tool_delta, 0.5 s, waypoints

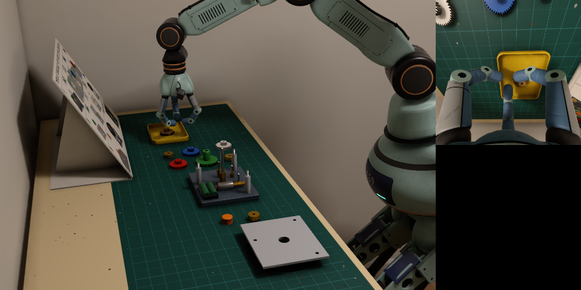R -126 580 1500, 1 100 0, -95 1 30, 20, tips 0 -18 132, 16 9 132, -16 8 132. Base. Camera 621, -1 40 92, 100 3 0

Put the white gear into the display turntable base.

R528386494500500499501t500500500i500499499m499501501 B500501500
